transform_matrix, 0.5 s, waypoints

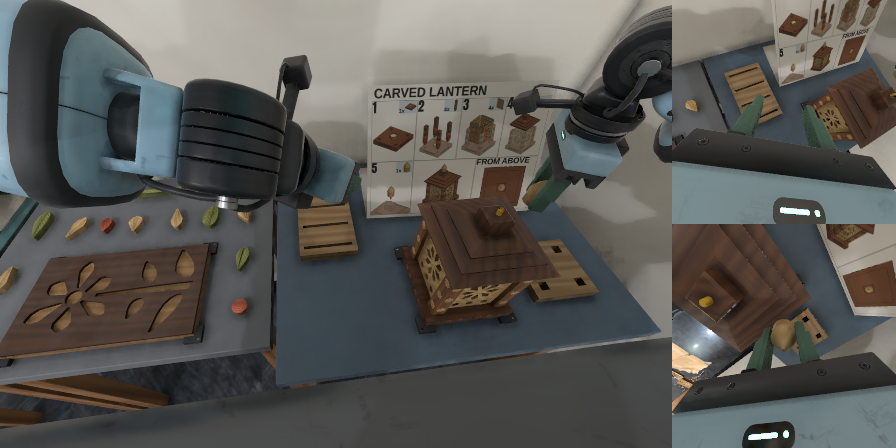R 436 -368 226, 0 0 -100, 90 -45 0, 30. L 464 -42 280, 58 -42 -70, -58 -81 0, 55. Base. Head -7 52. Camera 166 -9 551, 61 -7 -79, -12 -99 0
right matrix: 0.446 0.895 0.000 0.436 0.895 -0.446 -0.003 -0.368 -0.002 0.002 -1.000 0.226; gripper: 0.030
left matrix: 0.572 -0.583 0.577 0.464 -0.408 -0.813 -0.415 -0.042 0.711 0.002 -0.703 0.280; gripper: 0.055
base: 0.000 0.000 0.000
head: -0.122 0.908

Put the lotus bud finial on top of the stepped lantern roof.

right matrix: 0.116 0.993 -0.004 0.413 0.993 -0.116 -0.001 -0.295 -0.002 -0.004 -1.000 0.275; gripper: 0.001
left matrix: 0.572 -0.583 0.577 0.464 -0.408 -0.813 -0.416 -0.042 0.712 0.002 -0.703 0.280
